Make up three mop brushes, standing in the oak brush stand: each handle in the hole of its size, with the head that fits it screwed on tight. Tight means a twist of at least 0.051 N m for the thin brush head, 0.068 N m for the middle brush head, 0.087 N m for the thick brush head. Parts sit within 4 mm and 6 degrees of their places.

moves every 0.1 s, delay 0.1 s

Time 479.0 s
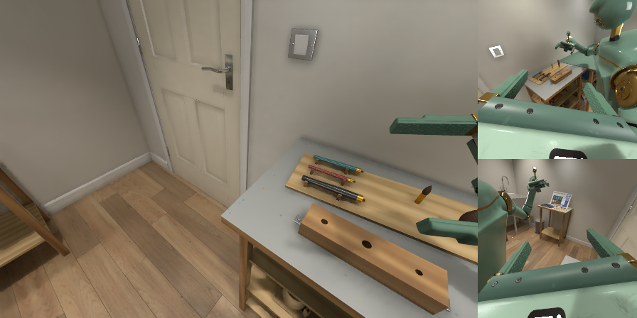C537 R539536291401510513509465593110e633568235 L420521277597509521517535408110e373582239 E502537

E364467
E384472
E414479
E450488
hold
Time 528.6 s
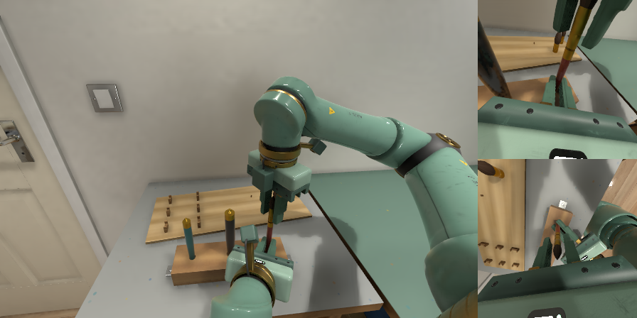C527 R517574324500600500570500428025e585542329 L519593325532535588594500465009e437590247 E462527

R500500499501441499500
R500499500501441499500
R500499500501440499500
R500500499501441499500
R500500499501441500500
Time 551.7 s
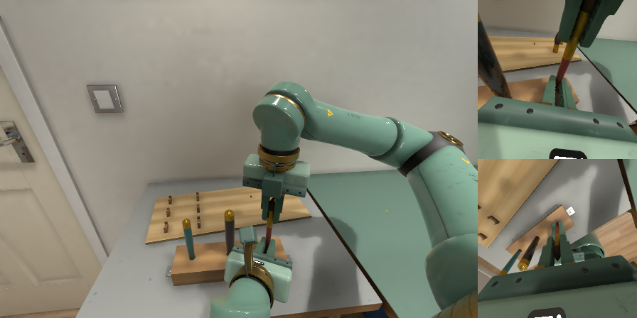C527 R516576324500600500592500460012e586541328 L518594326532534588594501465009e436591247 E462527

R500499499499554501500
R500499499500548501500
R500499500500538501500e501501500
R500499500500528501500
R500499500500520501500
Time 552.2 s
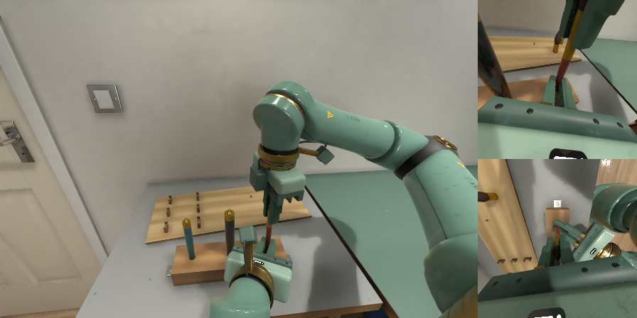C527 R516575324500600500529500404012e585543329 L519594326533534588594500465009e436590247 E462527

R500499500500513501500
R500499500500509500500
R500499500500507500500
R500499499501504500500
hold
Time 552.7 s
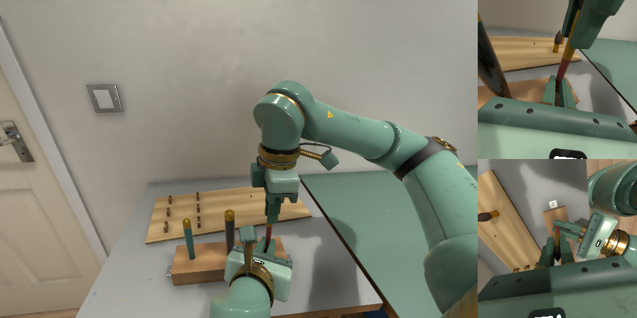C527 R516575324500600500508500400012e585543329 L519594326533534588594500465009e436591247 E462527

hold
R500499500
R500499500500500500515
R500499500500500500512
hold
hold
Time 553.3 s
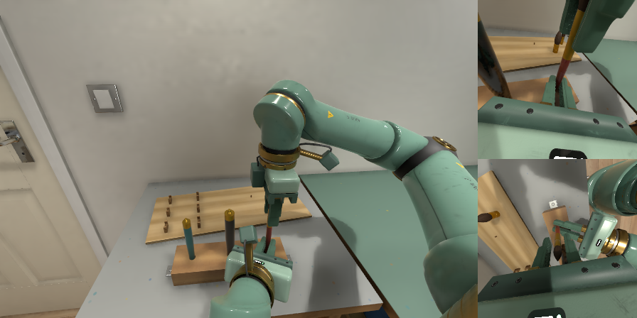C527 R516575324500600500508500400024e585543329 L519594326532534588594500465009e436591247 E462527

R500500500500496500500
R500500500501475500500
R500499499501453500500
R501499499501443499500
R500500500501441499500
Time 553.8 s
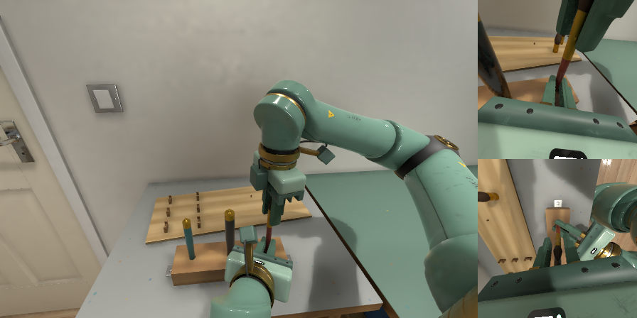C527 R516575324500600500543500410024e585542329 L519594326532534588594500466009e436591247 E462527

R500500499501441499500
R500499499501441499500
R500499499501441499500
R500500500500445499485
R500500500500465500500
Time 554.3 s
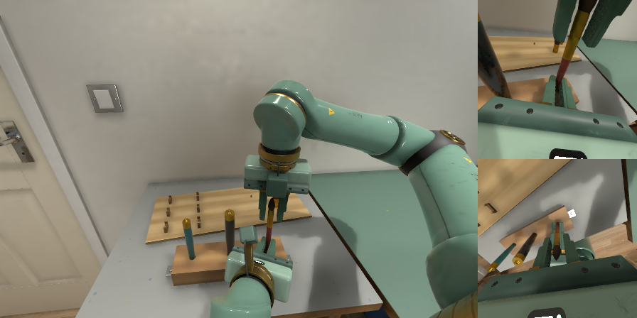C527 R516575324500600500600500499024e586540328 L519594326532534588594500465009e436591247 E462527

hold
hold
R500499499500504500500
R500499500500525500497
R500499500500547501505e501501500
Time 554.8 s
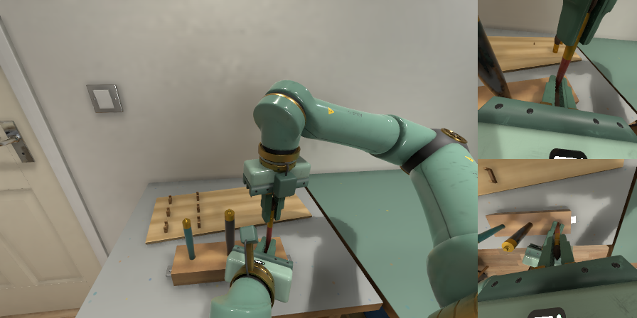C527 R516575324500600500596500527012e586539328 L519594326533534588594501465009e436591247 E462527

R501499499499558501500
R501499499499560501500
R500499500499560501500
R500500499499558501500
R500500499500555501500
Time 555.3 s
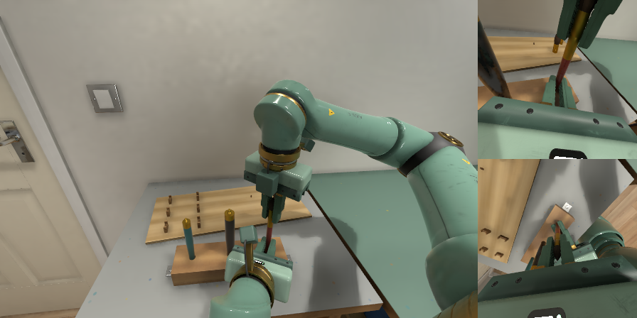C527 R517575324500600500574500433012e586541328 L519594326533534588594500465009e436591247 E462527

R500500500500549501500
R500500500500539501500
R500500500500528501500
R500500500500519501500
R500499500500513500500
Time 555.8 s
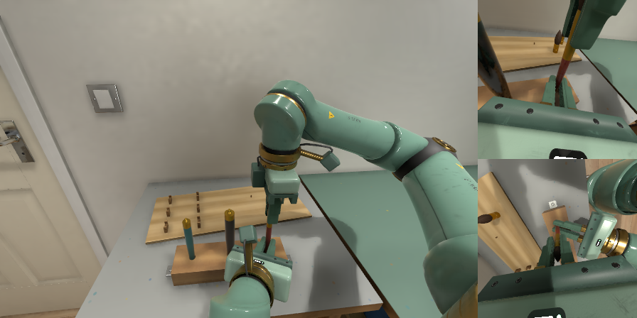C527 R517575323500600500502500400012e585544329 L519594326533534588594500465009e436591247 E462527

R500499500500509500500
R500499500500507500500
hold
hold
R499500500500500500492
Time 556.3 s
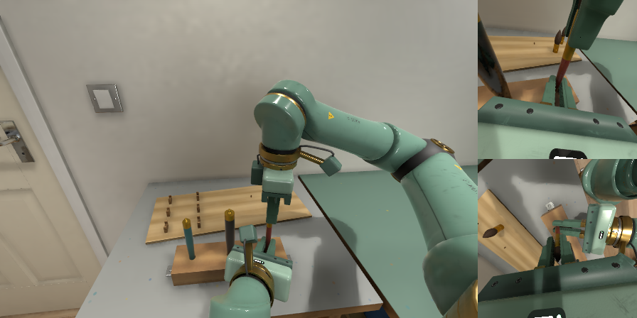C527 R517575324500600500486500401012e584544329 L519594326532534588594500465009e436591247 E462527

hold
R500499500501502500500
R500499500500508501500
R500500500500516501500
R500500500500520500500
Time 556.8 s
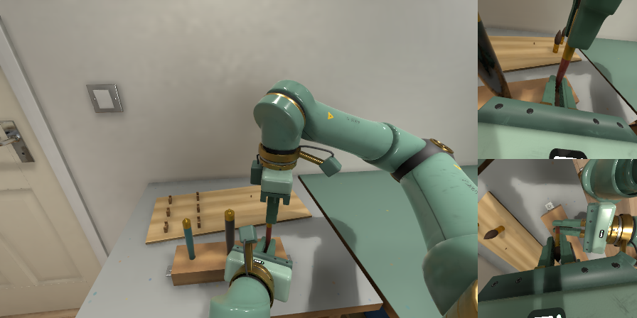C527 R517575324500600500481500402012e584545329 L519594326533534588594500465009e436591247 E462527

R500499500500520500500
R500500500500517500500
R500500500500514501500e501498499
R500500500500511501500
R500499500500508500500
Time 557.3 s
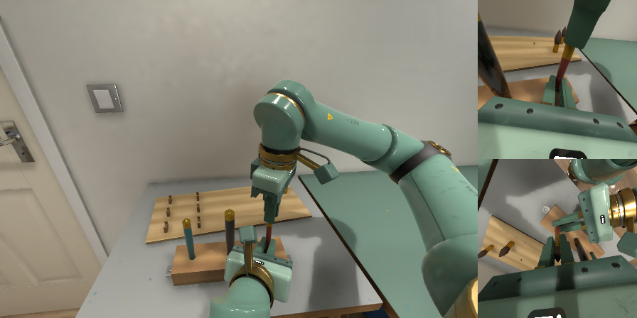C527 R517575324500600500450500413012e584545329 L519594326533534588594500465009e436591247 E462527

hold
hold
hold
R500500499501500501517
hold
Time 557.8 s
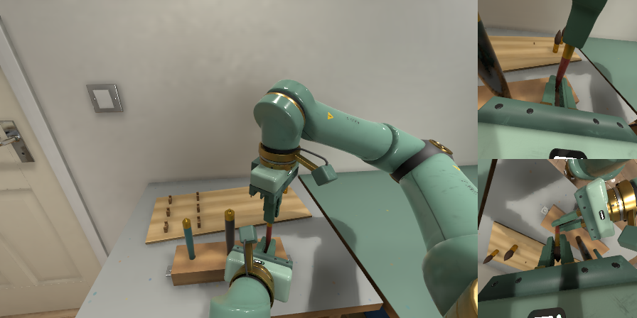C527 R517575324500600500444500417012e584545329 L519593326533534588594500465009e436591247 E462527

R500499499500501500500
hold
R500497500500498500500
R500491500500493500500
R501480501500484500500
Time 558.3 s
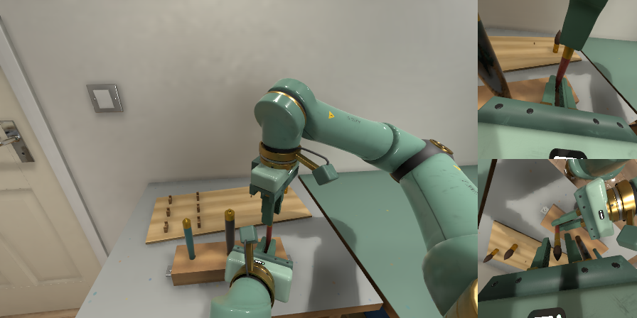C527 R517574324500600500446500416029e584545329 L519593326532534588594500465009e436591247 E462527

R502467503501473500500
R505466511501465499500 L500499500500500500515
R510476524501460499500 L500499499500500500505
R514491536500458499500
R517507543501458499500 L501500499500500500509
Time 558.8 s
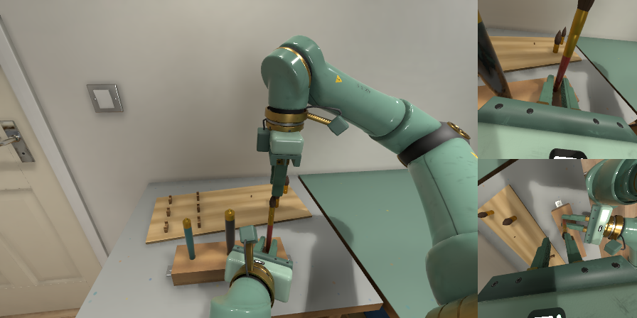C527 R519560332500600500502500400029e585536328 L519593326532534588594500465014e436591247 E462527

R518518547501458499500 L499500496500500500512
R518522548501458499500 L497500490
R518522549502457499500 L494500482
R519522550502457500500 L491500476
R519521551502457500503 L490499477
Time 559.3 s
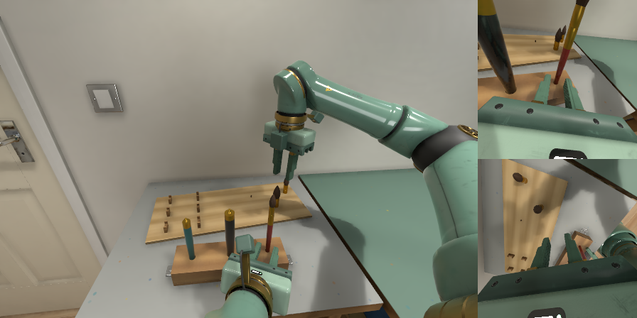C527 R529570357500600499573499432029e590537325 L517594320532534588594500465026e434592245 E462527

R520521551502456499500 L489498483
R519521550502457499504 L484497489
R518521549502459500500 L474495492
R515521541502465500500 L465493493
R511521529502475499500 L460492493
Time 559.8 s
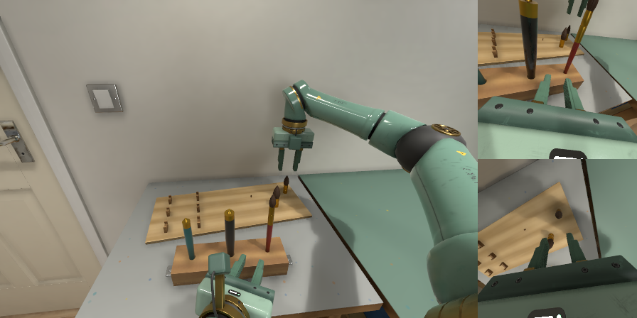C527 R539582384499600498600501504036e585538328 L506592312532534588594500466026e425594239 E462527

R506516517502486499500 L457492493
R502511507501494500500 L457494494
R500506501501498500503 L457496495
L459498497
L464499497500500500507
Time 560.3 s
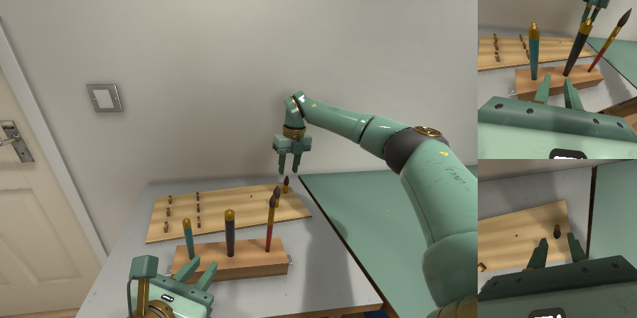C527 R541588390500600500597500523039e581540330 L483590309532534588594500465026e405588228 E462527

L472498498
L482499498500500500505
L490500499
L496500499
hold
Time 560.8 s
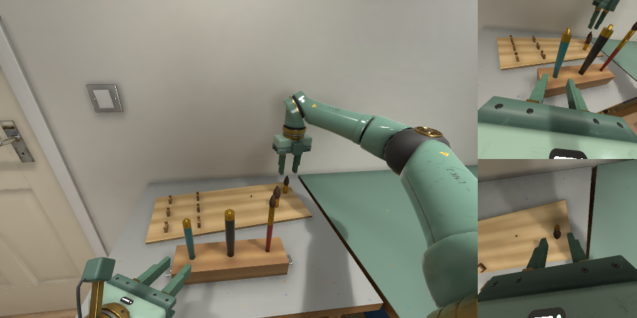C527 R541588390500600500597500523039e581540330 L472590309533534588594500465036e395583220 E462527

hold
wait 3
R500504499 L501499502
R500510498 L501499505
R500520498 L503500511
R500529497500500500494 L505500515500499500496
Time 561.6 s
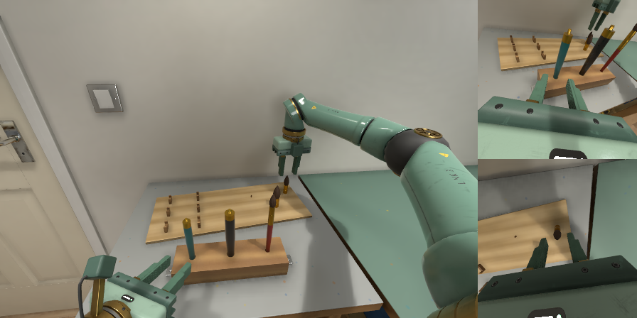C527 R541590390500600500597500523039e582541330 L472590310533535588594500465036e395583220 E462527

R500532498 L506499517
R500529499500500500496 L506498516501500500495
R500519499 L505499515
R500509499 L505499513
L504499509
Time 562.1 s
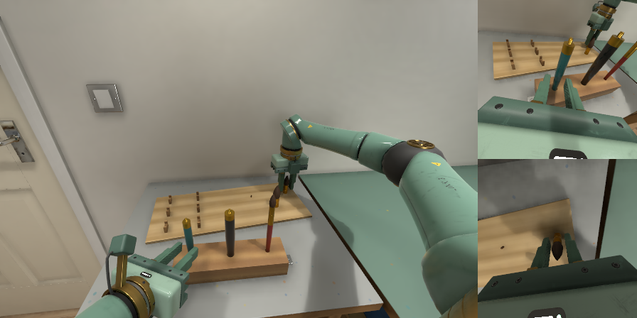C527 R541605389500600500597500523028e582546330 L475590319532534588594500466028e399582227 E462527

L502499505
R500499500
hold
hold
R500499499500500500472 L501500499500500500473
